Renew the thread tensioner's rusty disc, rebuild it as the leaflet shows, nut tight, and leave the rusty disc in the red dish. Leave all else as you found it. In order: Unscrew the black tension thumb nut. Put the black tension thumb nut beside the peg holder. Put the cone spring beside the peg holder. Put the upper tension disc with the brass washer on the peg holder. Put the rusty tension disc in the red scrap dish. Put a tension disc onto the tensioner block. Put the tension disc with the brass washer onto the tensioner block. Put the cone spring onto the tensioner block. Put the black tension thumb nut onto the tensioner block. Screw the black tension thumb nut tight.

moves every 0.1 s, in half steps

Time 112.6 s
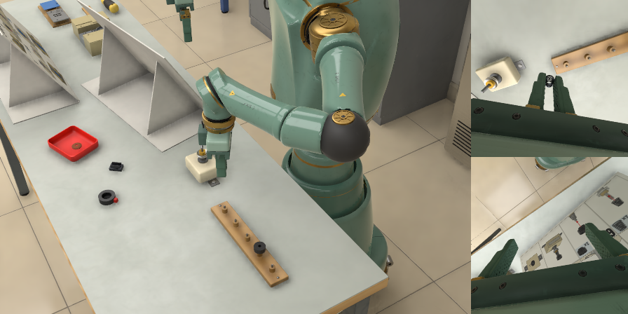C541 R461715636500600500517500401110e468653708 L486735513500600499495499400014e544677466

L461478590e398498515
L463482589502500499500e396498524
L462484587e399492532
L468492577
L475504562
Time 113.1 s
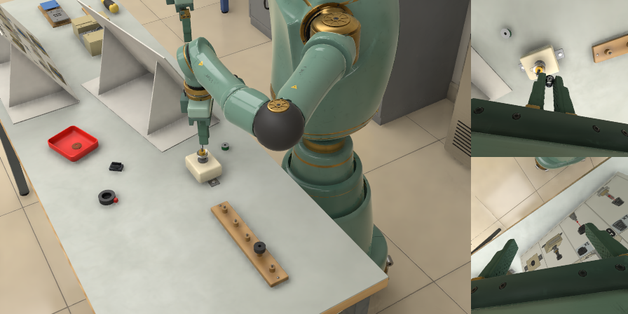C541 R461715636500600500517500401110e468653708 L476732535500600499495499400014e516675474

L485516540
L495524516
L499520503
hold
hold
L502500499
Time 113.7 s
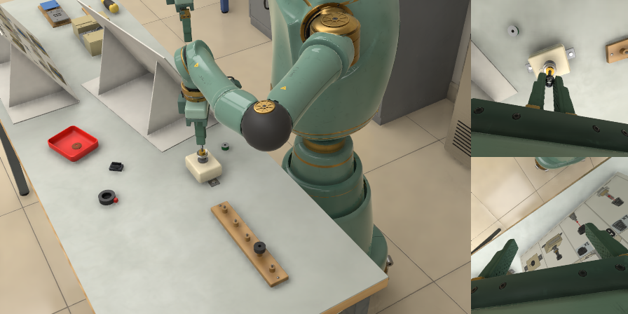C541 R461715636500600500517500401110e468653708 L474736539500600500495500400014e510678477

hold
L502502499
L500504500
L500508500
L500510500
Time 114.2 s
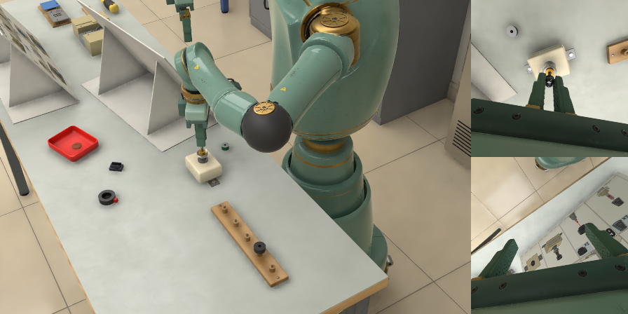C541 R461715636500600500517500401110e468653708 L474738539500600500495500400014e510678477

L500512500
L502514499
L502516499
L500516500
L501514502
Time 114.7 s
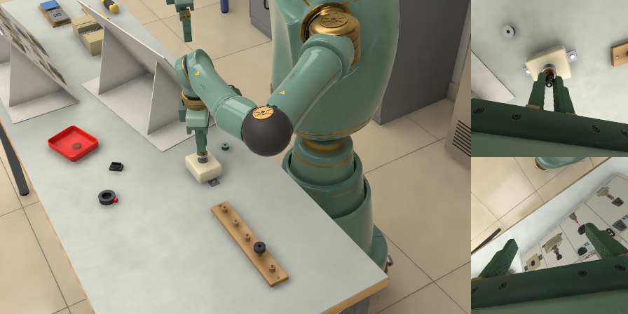C541 R461715636500600500517500401110e468653708 L474742539500600500495500400014e511681477

L503512501
L502508499
hold
hold
L500500500500500500514
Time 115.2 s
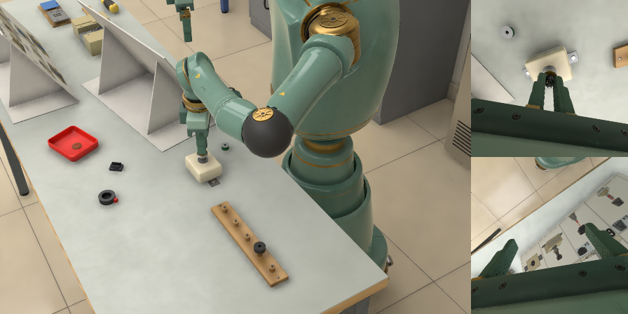C541 R461715636500600500517500401110e468653708 L474743539500600500495500400015e511682477

hold
hold
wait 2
L500490500500504500500
L500480500500510500500
L502464499500514500500
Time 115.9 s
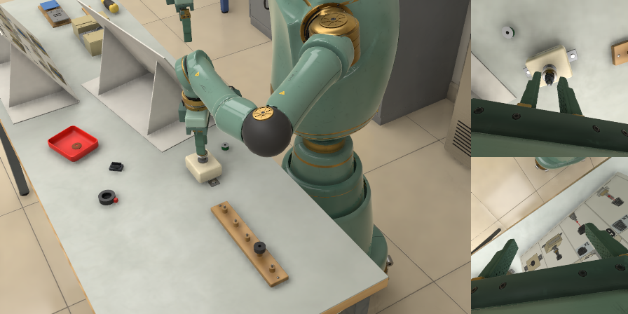C541 R461715636500600500517500401110e468653708 L474741539500600500491500400028e511681477

L502450499500514500500
L507454483500514500500
L518470463500514500500
L529490439500514500500
L536504422500512500500
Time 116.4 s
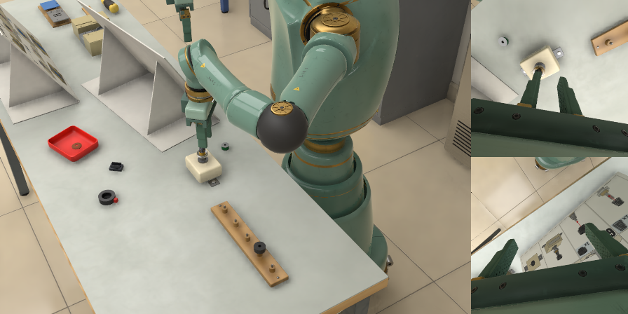C541 R461715636500600500517500401110e468653708 L478732531500600500477500403028e520676472

L542512414499512498500
L543516409497514499508
L541516410498514501500
L542516412498514501500
L543518409498514501500
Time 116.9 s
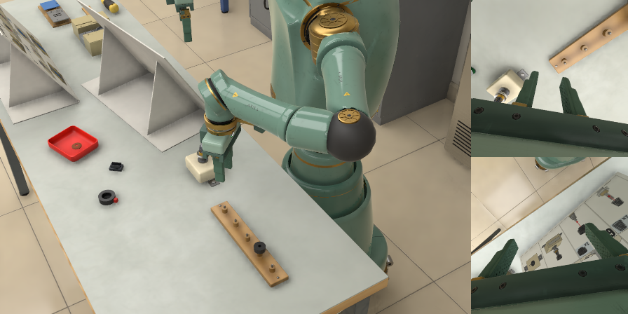C541 R461715636500600500517500401110e468653708 L488736509500600501466500406036e549676466

L543516409498514501500
L541516410500514500500
L541516410499514498500
L541518410497514499500e563494514
L542520412498514501500e553498515
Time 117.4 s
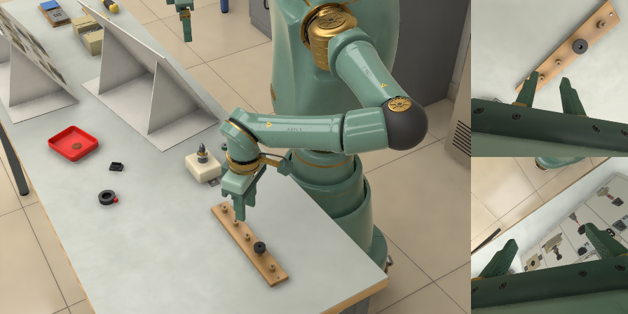C541 R461715636500600500516500401110e468654708 L501741481500600500453501412036e571672469

L535526424498514501500e542500512
L528532441498514501500
L517536467498514501500
L505534490500512500500
L500526500500514500500
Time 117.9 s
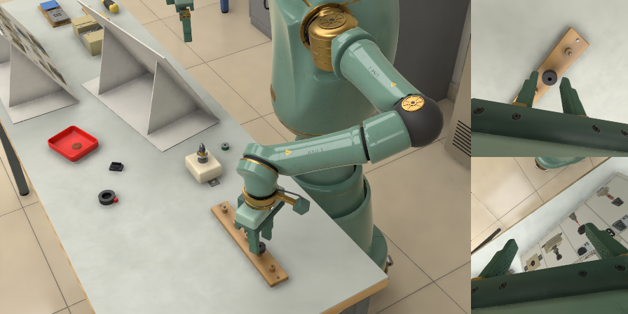C541 R461715636500600500517500401110e468654708 L507750468500600501442501419036e576673471

L500518500498514501500
L500508500498508501500
hold
hold
L500500500500500500464
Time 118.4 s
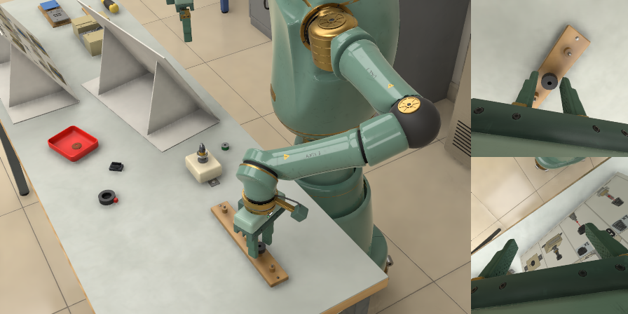C541 R461715636500600500517500401110e468654708 L507753468500600500436500423036e575673471

hold
hold
hold
L501496502500494500500
L501490502500482500500
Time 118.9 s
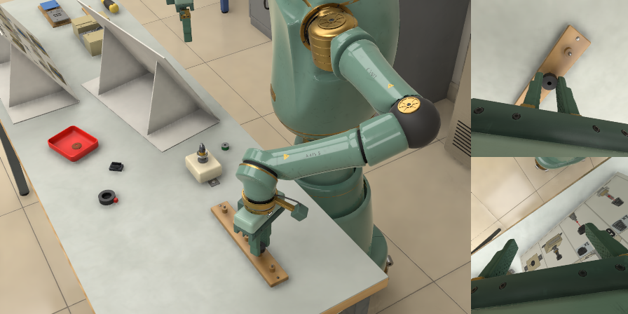C541 R461715636500600500517500401110e468654708 L507752468500600500439500421022e575673471

L502480499500472500500
L502468499500468500500
L497458509500468500500
L486458529502468499500
L476464551502466499500
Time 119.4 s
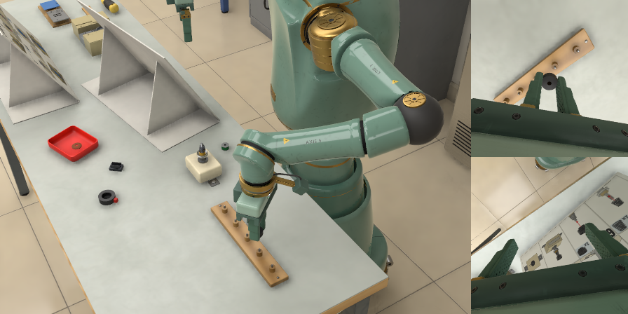C541 R461715636500600500517500401110e468653708 L505743473500600500466500406022e576671471

L468472573500468500500
L462476587500468500500
L459480590502466499500
L459484590502466499500
L460484592502468499500
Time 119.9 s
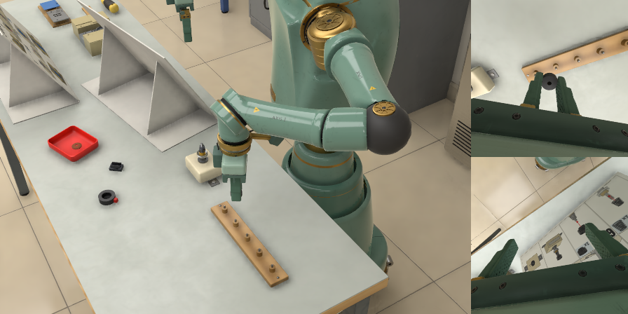C541 R461715636500600500517500401110e468653708 L494737496500600499497499400022e562673467

L460482592502468499500
L459482590502466499500e403518499
L459482590502466499500e401508504
L461482590500468500500
L461484590500466500500
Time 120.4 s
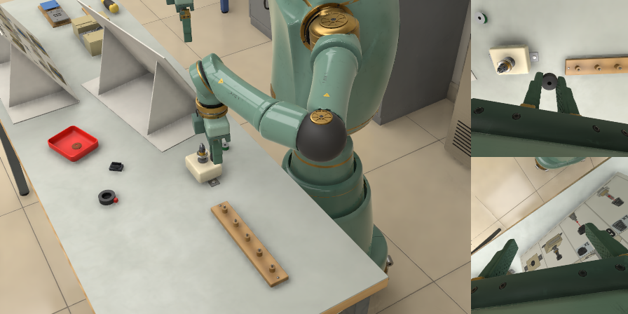C541 R461715636500600500517500401110e468653708 L482732521500600499528499404022e534677468

L461486590502466499500
L463490583503466501500
L471504568503466501500
L481516546501468502500
L490522522501468502500
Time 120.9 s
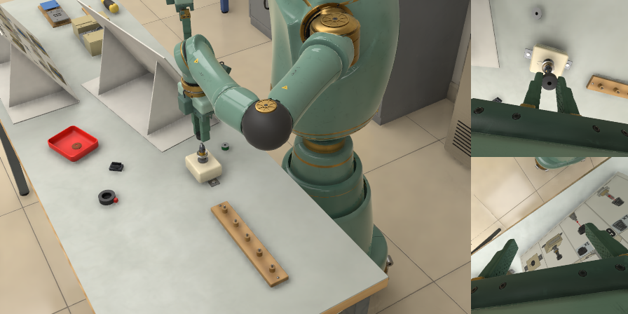C541 R461715636500600500517500401110e468653708 L474733539500600499557499418022e511677476

L499522504502472499500
L501512497502484499500
hold
hold
L500502500
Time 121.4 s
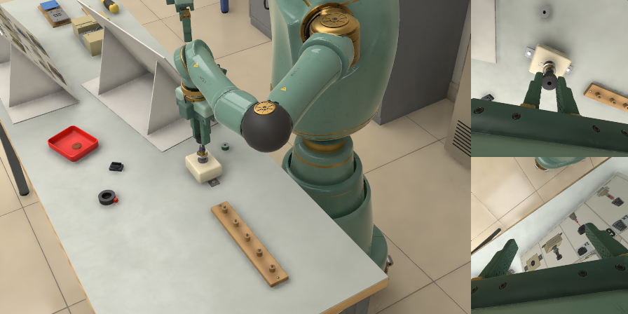C541 R461715636500600500517500401110e468653708 L474736539500600500565500424022e510678477

L500506500
L500508500
L500508500
L502506499
L502504499501508502500
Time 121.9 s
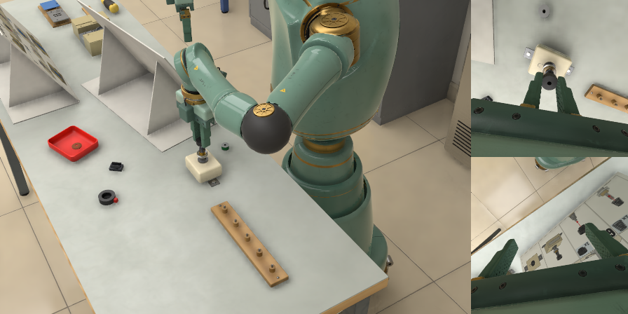C541 R461715636500600500516500401110e468653708 L474738539500600500564500423022e510679477

L500502500501546502500
L500502500501588502500
L500502500501606502500
L500502500501610502500
L500502500501610502500
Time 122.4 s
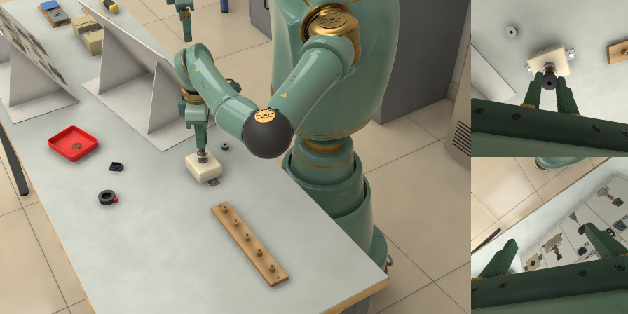C541 R461715636500600500517500401110e468653708 L474738539500600500484500401022e511682477

L501502502501610502500
L501502502501610502500
L501502502501610502500e503528503
L501502502501612502500
L501502502501612502500
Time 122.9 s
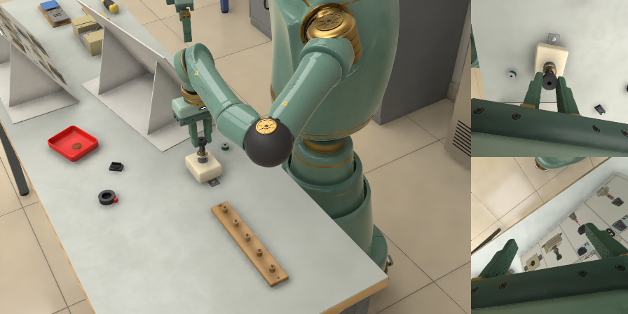C541 R461715636500600500517500401110e468654708 L474738539500600500406500465022e511688477

L501502502501610502500
L501502504501610502500
L501502504501610502500
L503502503501610502500e506528505
L503502503501610502500
